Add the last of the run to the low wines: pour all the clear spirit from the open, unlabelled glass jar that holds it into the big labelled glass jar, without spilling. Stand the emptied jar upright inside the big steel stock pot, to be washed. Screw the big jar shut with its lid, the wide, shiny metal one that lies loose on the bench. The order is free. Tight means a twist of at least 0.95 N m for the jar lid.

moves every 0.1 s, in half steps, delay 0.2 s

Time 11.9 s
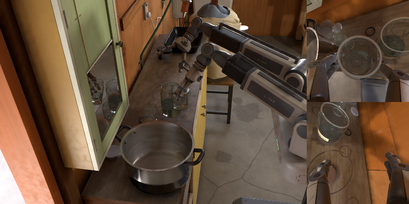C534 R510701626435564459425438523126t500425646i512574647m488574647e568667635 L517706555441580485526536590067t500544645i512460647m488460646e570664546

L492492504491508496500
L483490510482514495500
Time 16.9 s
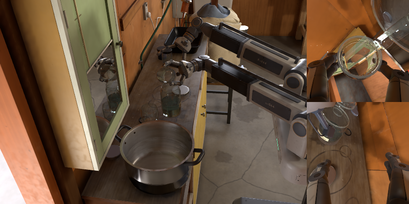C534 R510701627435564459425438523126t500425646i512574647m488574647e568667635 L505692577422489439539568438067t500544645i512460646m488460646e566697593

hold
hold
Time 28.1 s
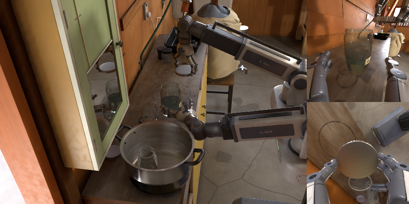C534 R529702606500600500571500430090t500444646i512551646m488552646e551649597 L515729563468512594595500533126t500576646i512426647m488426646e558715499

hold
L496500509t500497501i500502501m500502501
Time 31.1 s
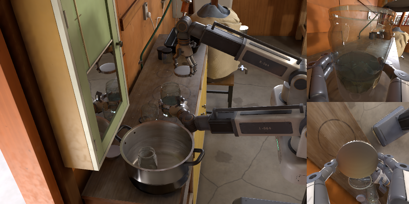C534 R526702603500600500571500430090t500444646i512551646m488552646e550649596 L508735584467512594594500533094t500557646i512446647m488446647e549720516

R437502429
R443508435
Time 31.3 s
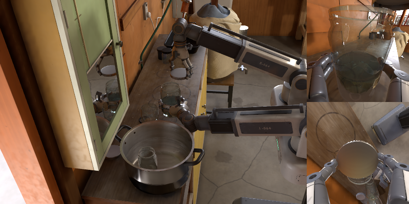C534 R520703597500600500571501430090t500444646i512551646m488552646e545649591 L508735584467512594594500533094t500557646i512446647m488446647e549720516

R453514444
R473522465
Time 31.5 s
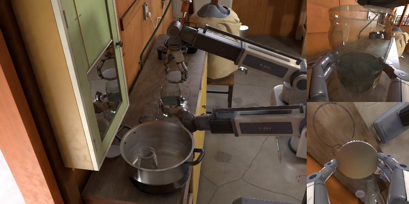C534 R514703590500600501571501430090t500444646i512551646m488552646e539649586 L508735584467512594594500533094t500557646i512446647m488446647e550720516

R490524483
R499522497498500499500
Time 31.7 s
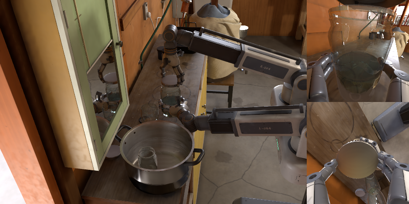C534 R509705585500600501571501430090t500444646i512551646m488552646e534651581 L508735584467512594594500533094t500557646i512446647m488446647e550720516

R503514499
hold
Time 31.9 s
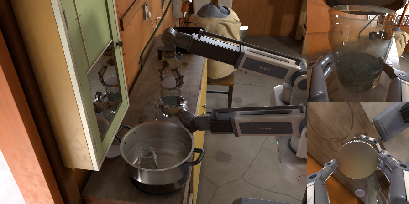C534 R509708584500600500571500430090t500444646i512551646m488552646e533653579 L508735584467512594594500533094t500557646i512446647m488446647e549720516

hold
hold
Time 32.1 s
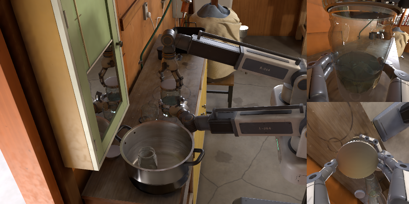C534 R509709584501600500571500430090t500444646i512551646m488552646e532654580 L508735584467512594594500533094t500557646i512446647m488446647e549720516

hold
R501498498
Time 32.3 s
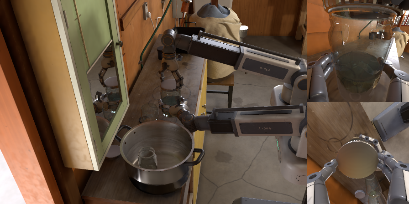C534 R509709584500600500571500430090t500444646i512551646m488552646e532655580 L508735584467512594594500533094t500557646i512446647m488446647e549720516

R501502498
R501504498
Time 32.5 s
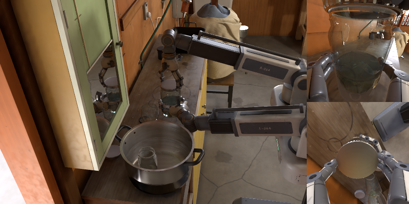C534 R509709584500600500571500430090t500444646i512551646m488552646e532655580 L508735584467512594594500533094t500557646i512446647m488446647e549720516

R503504499
R503502499
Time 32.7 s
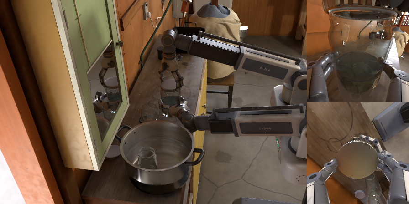C534 R509710584500600500571500430090t500444646i512551646m488552646e532655580 L508735584467512594594500533094t500557646i512446647m488446647e549720516

R503502499
R501502498
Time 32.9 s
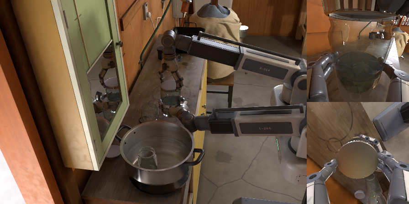C534 R509711584500600500571500430090t500444646i512551646m488552646e532656580 L508735584467512594594500533094t500557646i512446647m488446647e549720516

R501502498
R503502499
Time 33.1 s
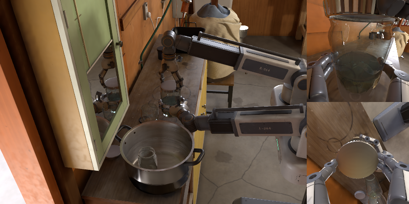C534 R509711584500600500571500430090t500444646i512551646m488552646e532656580 L508735584467512594594500533094t500557646i512446647m488446647e549720516

R503502499
hold
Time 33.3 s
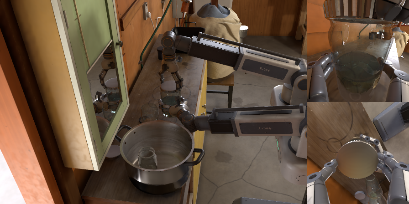C534 R509712584500600500571500430090t500444646i512551647m488552646e532656580 L508735584467512594594500533094t500557646i512446647m488446647e549720516

R503502499500500500500
hold
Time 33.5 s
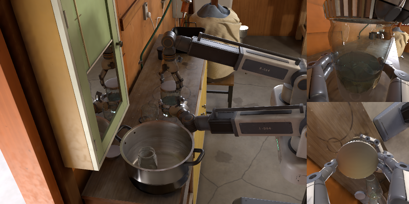C534 R509712584500600500571500430090t500444646i512551646m488552646e533657580 L508735584467512594594500533094t500557646i512446647m488446647e549720516

hold
R503500499500512500500
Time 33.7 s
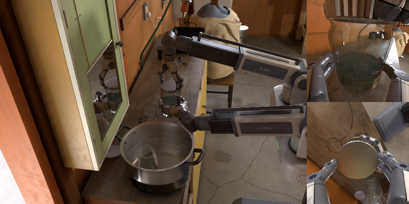C534 R509712584500600500571500430090t500444646i512551646m488552646e533657580 L508735584467512594594500533094t500557646i512446647m488446647e549720516

R504500498500534500500
R502500497500564500500
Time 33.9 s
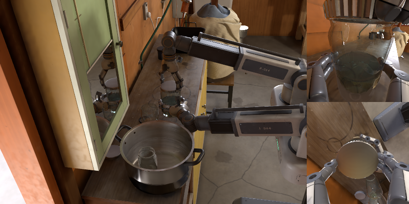C534 R509712584500600500571500429090t500444646i512551646m488552646e533657580 L508735584467512594594500533094t500557646i512446647m488446647e549720516

R502500497498590499500
R502500497498606499500
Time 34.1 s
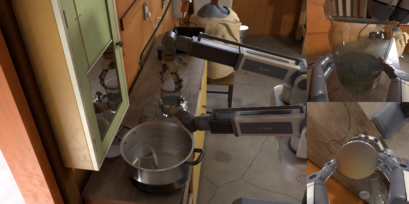C534 R509712584500600500560500420090t500444646i512551647m488551646e533657580 L508735584467512594594500533094t500557646i512446647m488446647e549720516

R502500497498612499500
R502500497498614499500
